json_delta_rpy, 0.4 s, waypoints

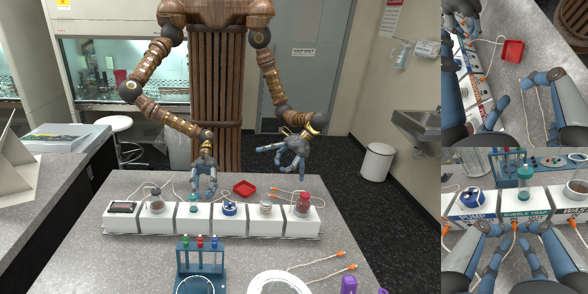R 738 -20 88, 82 1 -57, -42 -66 -62, 30, tips 0 -25 179, 25 0 179, 0 25 179, -25 0 179. L 593 324 144, 17 -58 -80, -98 -20 -6, 35, tips 0 27 162, 146 0 158, 0 -27 163, -145 0 158. Base. Camera 1658 66 812, -88 -2 -47, -3 100 2

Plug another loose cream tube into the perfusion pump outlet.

{"right": {"position": {"x": -51.2, "y": -1.0, "z": 53.3}, "rotation": {"roll": 22.3, "pitch": 0.5, "yaw": -11.8}, "grip": 0.15, "thumb": {"thumb_x": 0.0, "thumb_y": -0.4, "thumb_z": -0.4}, "index": {"index_x": -0.2, "index_y": 0.1, "index_z": 0.0}, "middle": {"middle_x": 0.1, "middle_y": 0.1, "middle_z": 0.0}, "ring": {"ring_x": -0.2, "ring_y": -0.2, "ring_z": 0.0}}, "left": {"position": {"x": -10.7, "y": -7.0, "z": -32.2}, "rotation": {"roll": 20.2, "pitch": 0.5, "yaw": -15.2}, "thumb": {"thumb_x": 0.0, "thumb_y": -0.1, "thumb_z": 0.0}, "index": {"index_x": -0.1, "index_y": 0.0, "index_z": 0.1}, "middle": {"middle_x": 0.0, "middle_y": 0.0, "middle_z": -0.1}, "ring": {"ring_x": -0.3, "ring_y": 0.0, "ring_z": -0.2}}}
